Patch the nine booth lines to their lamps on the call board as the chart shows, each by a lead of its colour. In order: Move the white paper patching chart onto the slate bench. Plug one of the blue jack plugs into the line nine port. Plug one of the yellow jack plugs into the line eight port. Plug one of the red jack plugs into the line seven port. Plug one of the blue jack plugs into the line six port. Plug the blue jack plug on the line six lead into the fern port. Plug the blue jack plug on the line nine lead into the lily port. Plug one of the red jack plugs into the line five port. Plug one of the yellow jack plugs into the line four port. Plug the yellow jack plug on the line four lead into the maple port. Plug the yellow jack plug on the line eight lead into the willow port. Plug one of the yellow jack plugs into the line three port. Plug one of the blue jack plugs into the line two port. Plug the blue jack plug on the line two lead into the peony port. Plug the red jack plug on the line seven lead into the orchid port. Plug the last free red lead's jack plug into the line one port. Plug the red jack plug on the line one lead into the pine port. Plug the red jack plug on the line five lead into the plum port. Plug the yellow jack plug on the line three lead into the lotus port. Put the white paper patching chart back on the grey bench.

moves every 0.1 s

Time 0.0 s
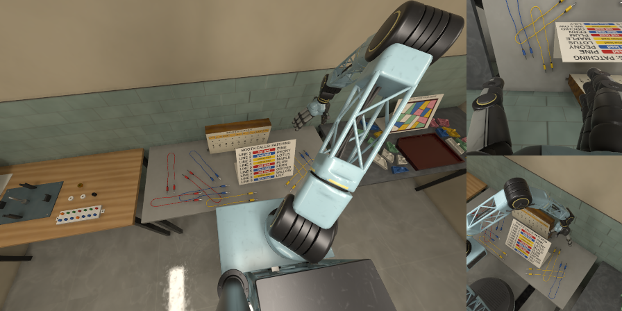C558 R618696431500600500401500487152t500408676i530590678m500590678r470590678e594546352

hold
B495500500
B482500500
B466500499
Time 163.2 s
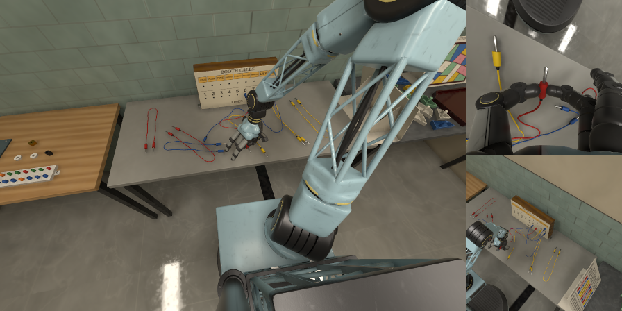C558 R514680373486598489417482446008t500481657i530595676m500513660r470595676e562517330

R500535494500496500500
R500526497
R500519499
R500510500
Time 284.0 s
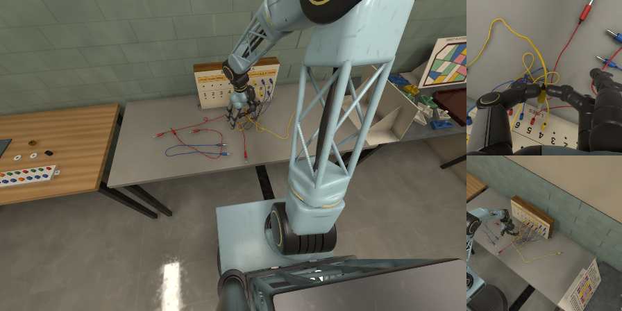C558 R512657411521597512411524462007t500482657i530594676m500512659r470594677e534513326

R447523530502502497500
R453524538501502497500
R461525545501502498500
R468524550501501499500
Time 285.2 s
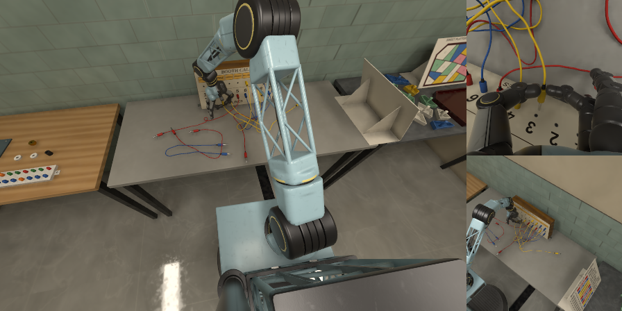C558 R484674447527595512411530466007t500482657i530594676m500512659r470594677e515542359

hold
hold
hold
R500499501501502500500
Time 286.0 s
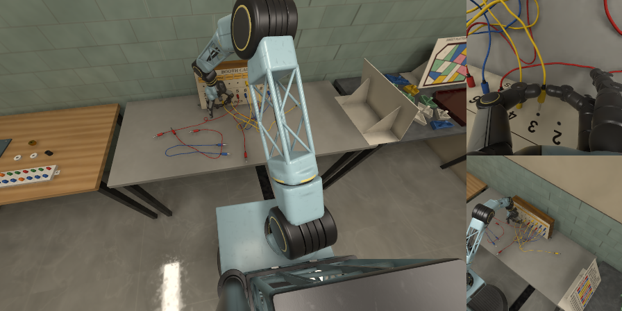C558 R483674449528595513409531473007t500482657i530594676m500512659r470594677e513542359

R499499504501501500500
R499500504
R499500504
R500500505
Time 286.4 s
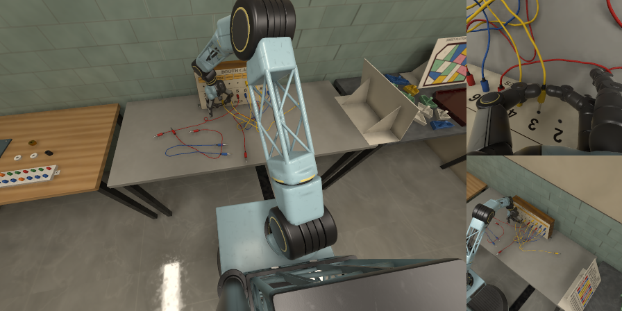C558 R483674451528595513409531473007t500482657i530594676m500512659r470594677e513543360

R500499505
R499500505500500501500
R499501505
R500502504
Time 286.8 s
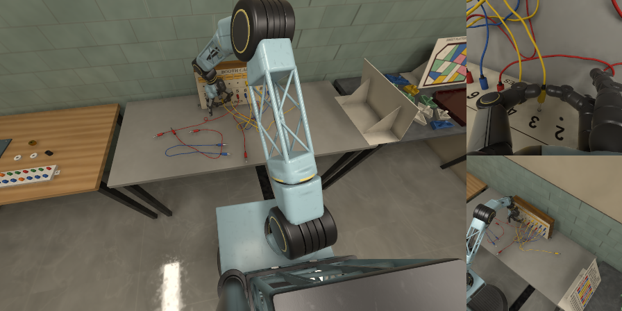C558 R482675453528595513409530473007t500482657i530594676m500512659r470594677e513545361

R500502504
R499500504
R499499505
R499499505
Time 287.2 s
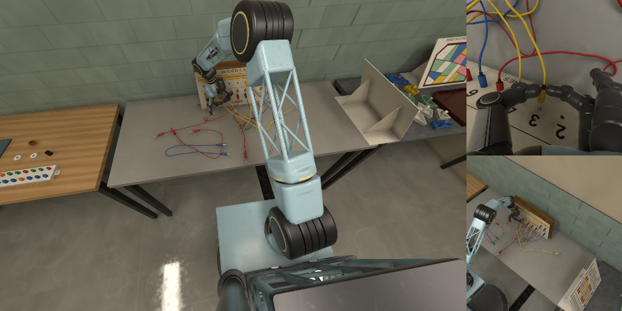C558 R482675455528595513409530473007t500482657i530594676m500512659r470594677e513546362

R499499506
R499500506
R499499506500500500500
R499499506
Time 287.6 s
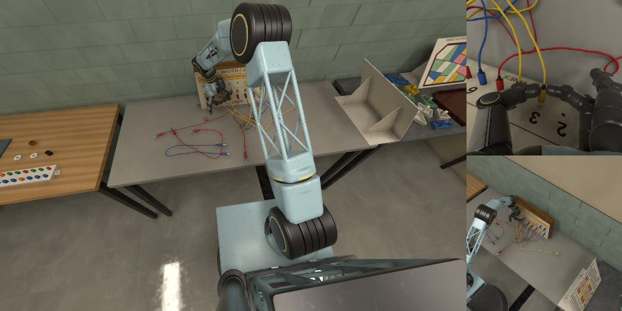C558 R482675457528595513409530473007t500482657i530594676m500513659r470594677e513547363

hold
hold
hold
R500501500t500508496m500486492
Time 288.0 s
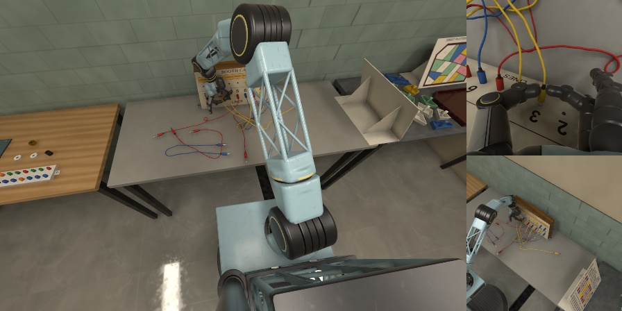C558 R482675457528595513409530473007t500482657i530594676m500513659r470594677e512548364

R501501499501499500500t500502499m500495498
R501501498503498501500t500499500m500499500
R501501497505497501500m500501500
R502502497506497501500t500499500
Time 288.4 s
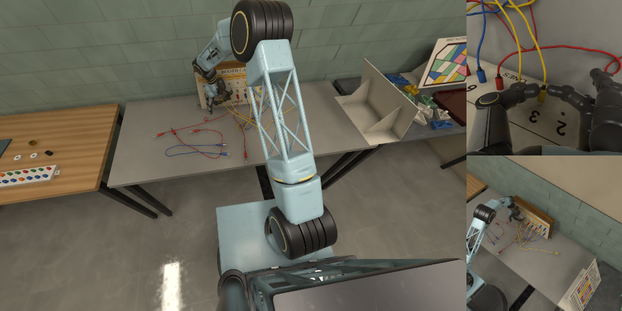C558 R482675456526595519409531472010t500481657i530594676m500514660r470594677e513546362

R502504496505497502500t500499500
R501503497503498501500t500496500m500503500
Rt500496500
Ri500502499r500502499
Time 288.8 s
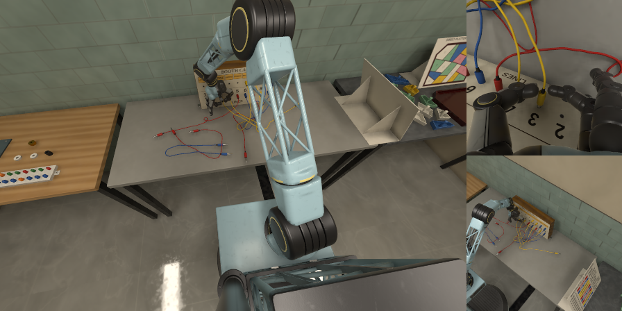C558 R482676456525594523409531471016t500478657i530594676m500517660r470594677e513543360

Rt500499500i500515492m500503500r500516491
Rt500503501i500530480m500498500r500530480
Rt500506501i500527482m500495500
Rm500495500
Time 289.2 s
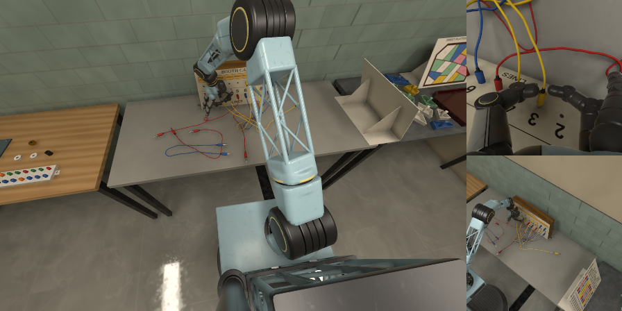C558 R482676456525594523409531471012t500480658i530621660m500515660r470621660e513543360

R501500501t500505500m500495500
Rt500499500m500495500
R500500500t500502499m500495498r500500501
Rt500507495i500494505m500487492r500496504
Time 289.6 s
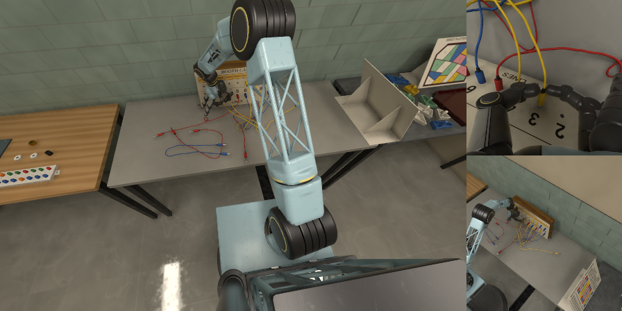C558 R482676456525594523409531471008t500481658i530624657m500512661r470624657e513543360

Rt500513492i500493506m500481486r500493506
Rt500515491i500493506m500478485r500493506
Rt500514493i500492506r500492506
Ri500492506m500479487r500492506
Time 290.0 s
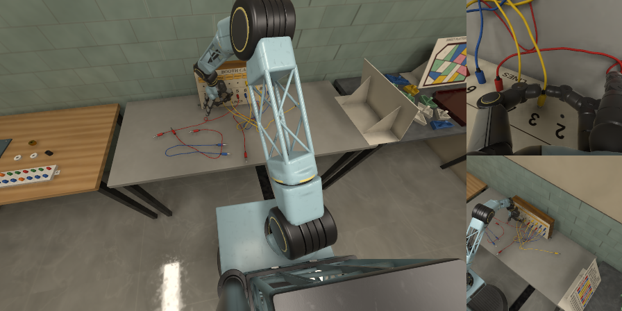C558 R482676456525594523409531471004t500483656i530615665m500510658r470616664e513543360

R500500501i500492506r500492506
R499500502i500492505r500492505
R499500504i500492505r500492505
R499500506t500514493r500492505
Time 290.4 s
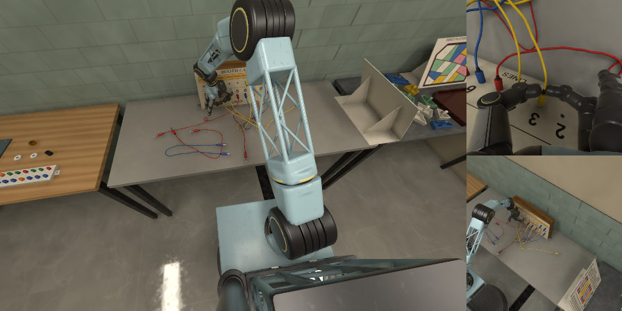C558 R482676456525594523409531471004t500483657i530606671m500511659r470606671e512543360

R499500508i500493504r500492505
R498499509
R498499510
R498500509i500497501m500478487r500499500
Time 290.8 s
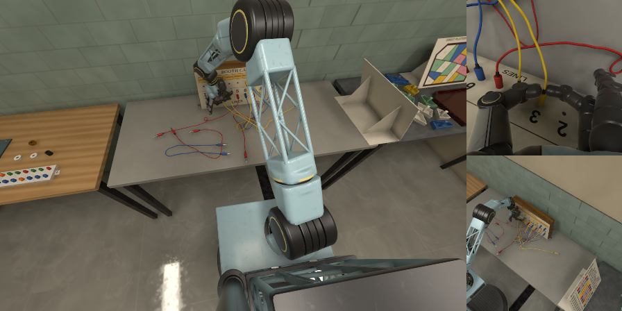C558 R482676459525594523409531471004t500484657i530600674m500511659r470600675e512545361

R498500509
R498500509i500497501
R498500510501500501500i500496501r500498501
R498500512
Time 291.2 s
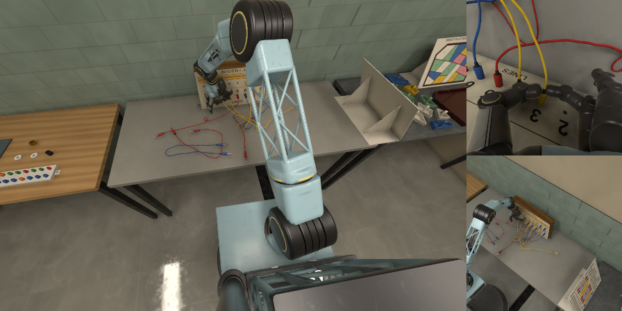C558 R482676460524594523409531472004t500484657i530596676m500511659r470599675e512546362

R497500515
R497500517501501500500
R500502501500500500500
hold
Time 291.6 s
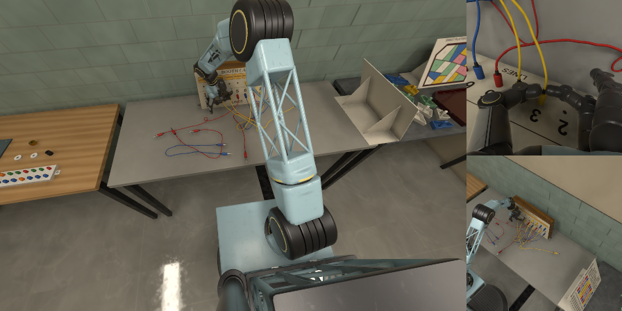C558 R482676459524594525409531471004t500484657i530594676m500511659r470597676e512545361

hold
hold
hold
Rt500512494i500502499m500480488r500501499
R500501502t500504497i500513494m500491494r500511493
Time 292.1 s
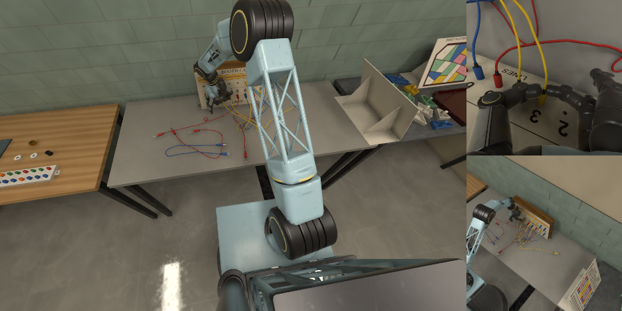C558 R482676459524594524409531471004t500484657i530595676m500511659r470597676e512545361

Rt500494501i500519490m500506499r500521487
R500501501t500490503i500523486m500512501r500523485
Rt500490502i500518487m500514501r500518487
R499499500t500492501i500513490m500512502r500510492
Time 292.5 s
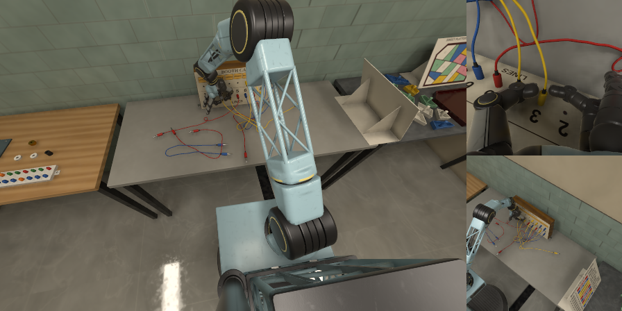C558 R482676459524594524409531471020t500477658i530617663m500520659r470620661e512545361

R498492495499501500500t500494501m500504501
R497485488499504501500t500498499
R496481477499511502500t500501500i500501499
R496482468499519503500m500499500
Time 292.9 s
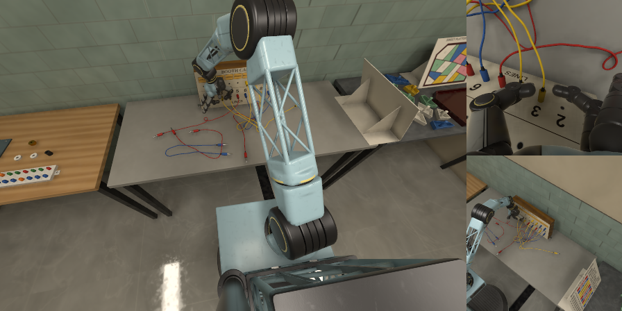C558 R481671455524595521407529478029t500473658i530625657m500524660r470625657e512541358

R498490460498528505500
R500497455498534507500t500501500
R501503450498537508500
R500505447499538508500
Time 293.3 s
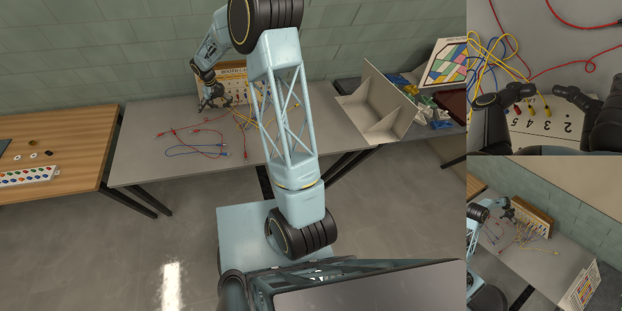C558 R480669436522597509404520521027t500474658i530625657m500524660r470625657e512534350

R499507446500539507500
R498508446501538507500
R497510446502538508500
R497510446503538508500
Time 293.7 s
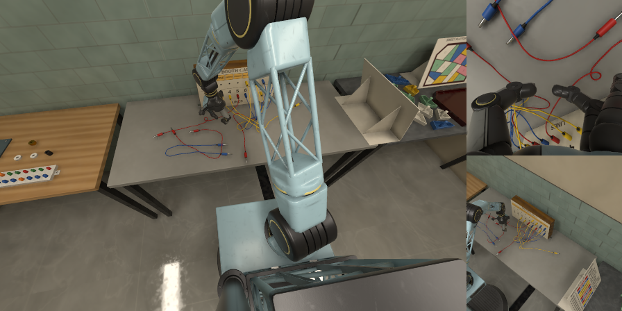C558 R479673413514599502428509569027t500474658i530625657m500524660r470625657e511525339

R497511449504537507500
R497512453505535506500
R497515462505529504500
R499518471504523503500
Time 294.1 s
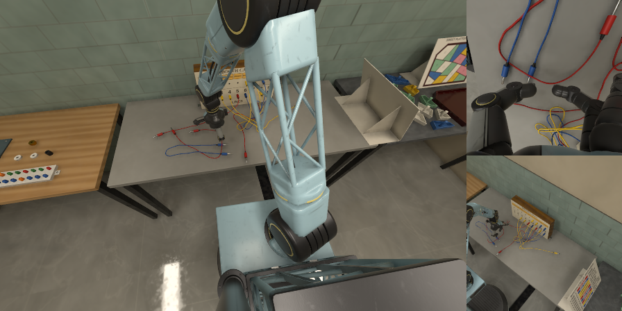C558 R477678394506600505470497595027t500474658i530625657m500524660r470625657e508519328

R499519483502515502500
R500517492501507501500
R500510497
R500504499500500500500
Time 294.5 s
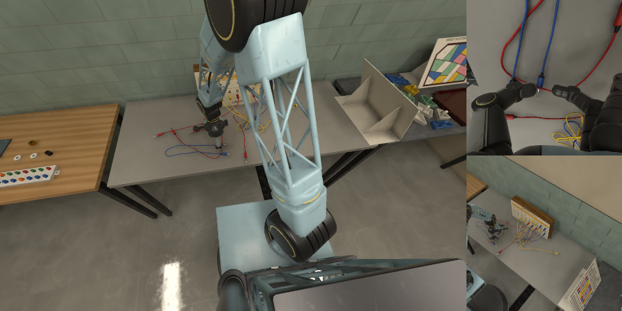C558 R477685389505600506484495599027t500474658i530625657m500524660r470625657e504521328

hold
hold
R499504499
R498508498500498500500
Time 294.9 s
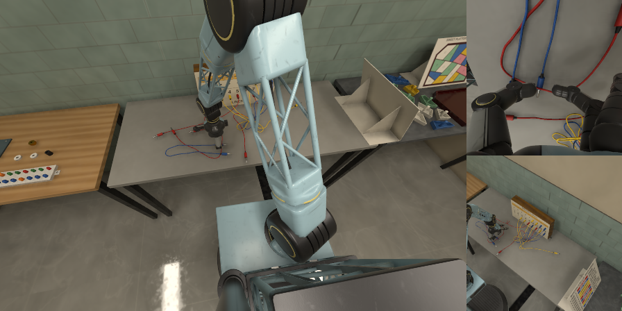C558 R476686389505600506484495599027t500474658i530625657m500524660r470625657e504521328

R496511498
R496513497500498499500
R498514498500498499500
R499513499
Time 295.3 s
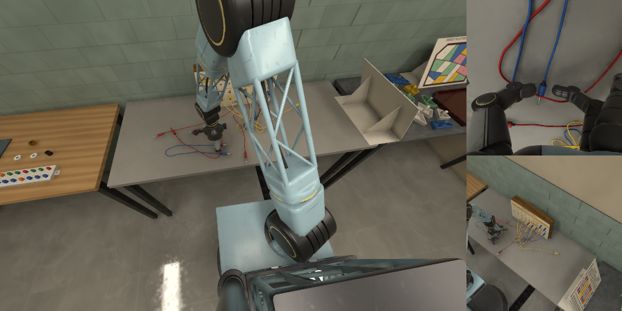C558 R475691388506600506480495598027t500474658i530625657m500524660r470625657e500524331

R500510500
R500506500
R500504500
R501503500
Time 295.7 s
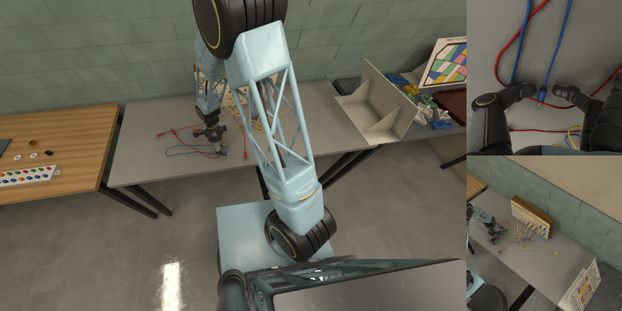C558 R475694388506600506480495598026t500474658i530625657m500524660r470625657e499526333

hold
hold
hold
R500502500t500501501m500498500
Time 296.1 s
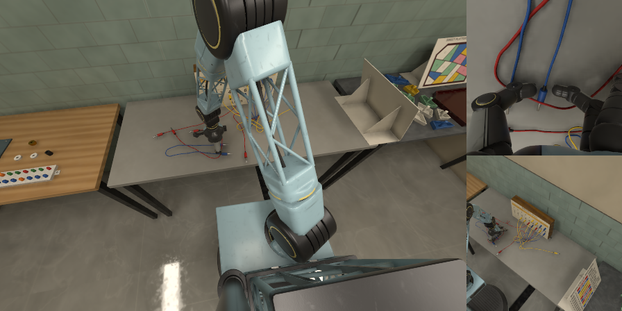C558 R475694388506600506480495598026t500475657i530625657m500524660r470625657e499526333

R500503500t500504501m500495500
Rm500495500
R500503501m500495500
Rt500503501m500495500
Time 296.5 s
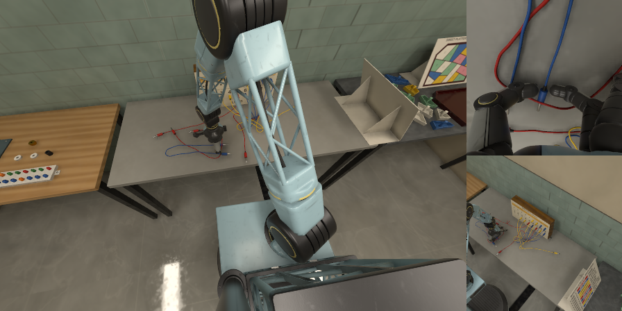C558 R475694388506600506480496598018t500478657i530625657m500519660r470625657e499526333

Rm500495500
Rt500502501m500495500
Rt500503501m500495500
Rt500503501m500495500
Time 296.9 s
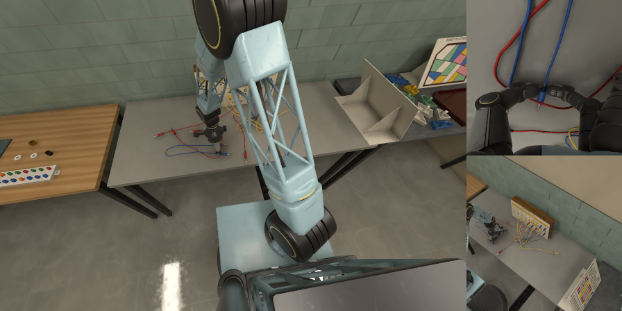C558 R475694388506600506480496598011t500480657i530625657m500514660r470625657e499526333

Rt500501500m500497499
R500501501t500505497i500494505m500490494r500497503
R500500500t500509495i500493506m500483489r500493506
R495498500t500511494i500493506m500482488r500491508
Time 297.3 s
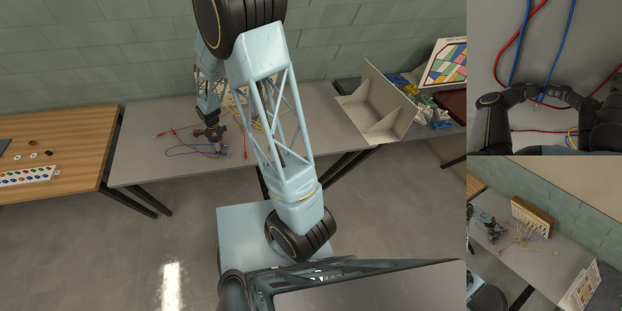C558 R475694388506600506480495598006t500482657i530621660m500511659r470622659e499526333

R488497499t500509496i500492506m500486492r500492507
R481498500t500509496i500492506m500485492r500492506
R478500500t500510495i500492506m500483490r500492506
R478499499500500500500t500512494i500492505m500481488r500494504
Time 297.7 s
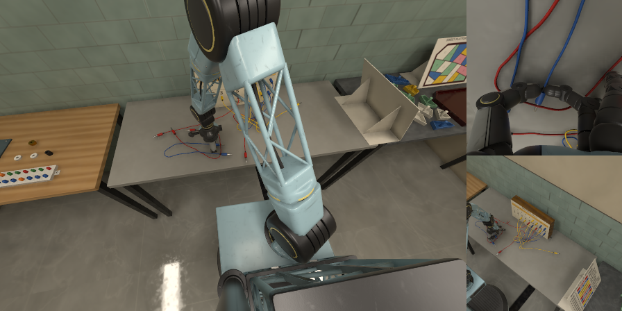C558 R468693388506600507480495598005t500482657i530616664m500510659r470610669e495527331

R479496499i500492505m500480488
R482489499i500492505
R487483499t500512494i500492505r500497502
R493478500t500511495i500492505m500482489r500495503
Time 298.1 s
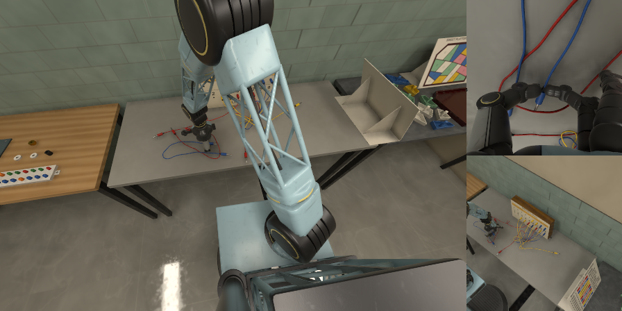C558 R461689388506600507481494598004t500483657i530607670m500510660r470608670e494526328

R497478500t500508497i500492505m500487493
R499486501t500506498i500491504m500490495
R501495500i500494503r500498501
Ri500496502r500498501
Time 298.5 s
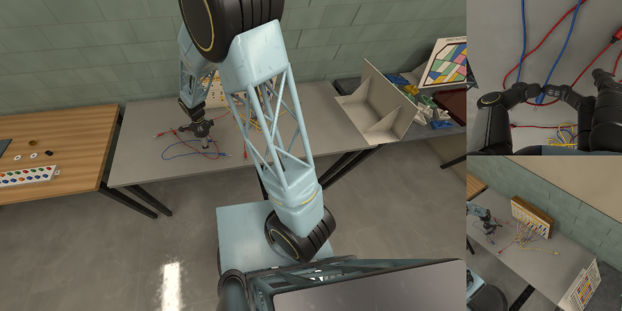C558 R460683388506600507480495598005t500483658i530597675m500511660r470603673e496523326

Ri500498501
R500500500500500501500
R500502500500499505500r500498501
R500504500499498510500
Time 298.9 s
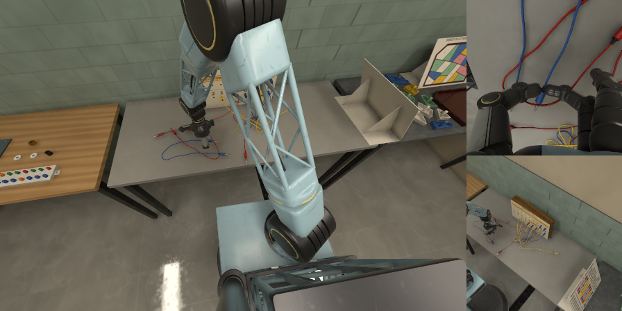C558 R460684388503600507480494598005t500483658i530595676m500511660r470602674e498523326

R501505500499497513500t500507496m500488493
R501505500499497515500t500509496m500486492e533498518
R501504500499497514500t500510495m500484491r500499500e534499518
R501503500499498513500t500511494m500482489e535501519
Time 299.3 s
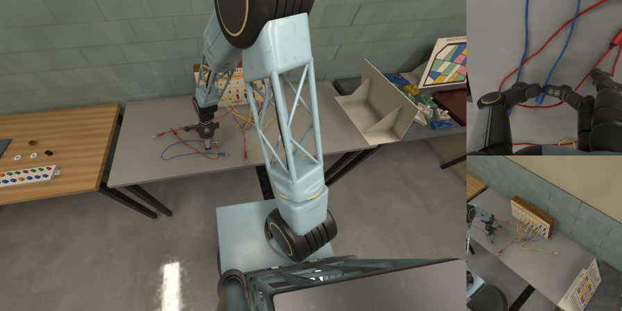C558 R460686388485599505477491597004t500483658i530594676m500511661r470600674e509522333

R501504500499498512500t500512493m500480487r500498500
R498504500499498511500t500513492m500478486r500497501e535506522
R495503501500497510500r500496502e532507522
R488501502500498508500e519508517
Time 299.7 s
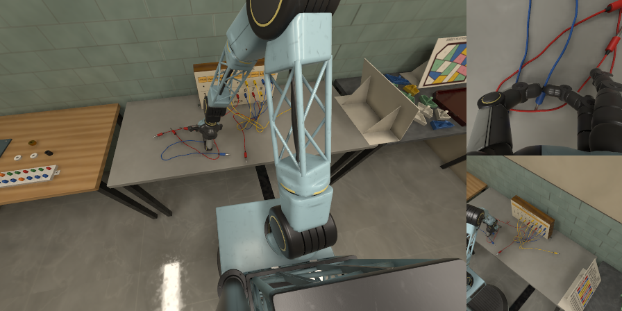C558 R458687388471595504475488596004t500483658i530594676m500510661r470597675e522524341

R481501504500498504500t500513493e503507510
R476500504t500512494m500481488r500498501e490507505
R474500504501498501500t500508496i500498501m500486492r500497501e485506503
R478500503t500506497m500489494e486504502
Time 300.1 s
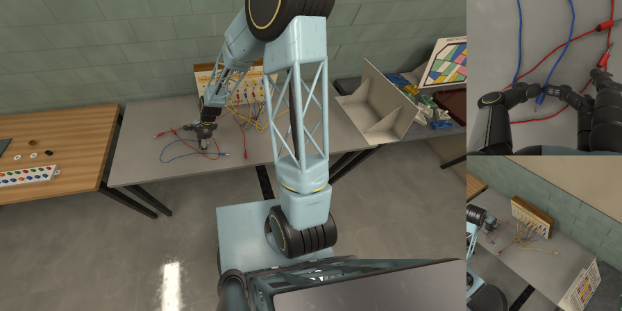C558 R449687390467594503473487595004t500483658i530594677m500510661r470594677e520526344

R483500503i500499500r500499500
R489500502r500501499
R494500501i500501499
hold
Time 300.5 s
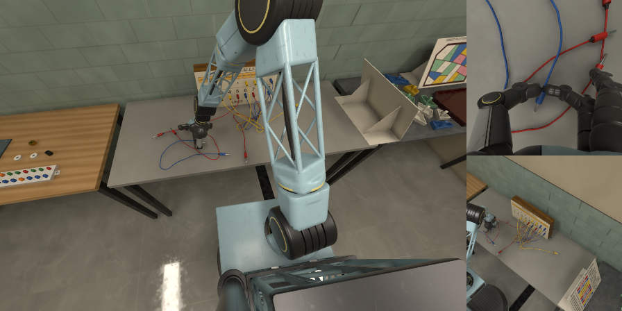C558 R444688391467594504473486595004t500483658i530593677m500511661r470593677e516528344

R500500500501499500500
hold
hold
hold
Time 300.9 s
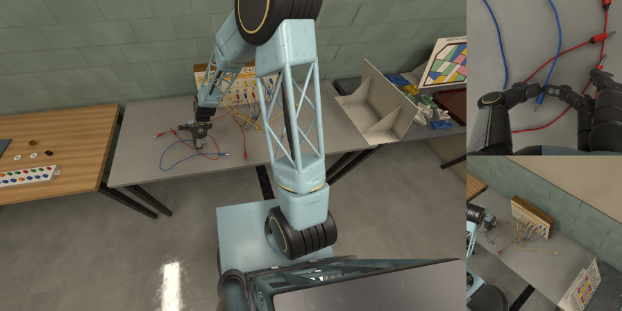C558 R444688391467594504472486595004t500483658i530594676m500511661r470594676e516528344

R504502499501502496500e488498492
R508504499503504492500e474496483
R509505499504505489500t500507496i500501500m500488493r500501500e466495478
R510504500504505489500t500509495m500486491e464497476
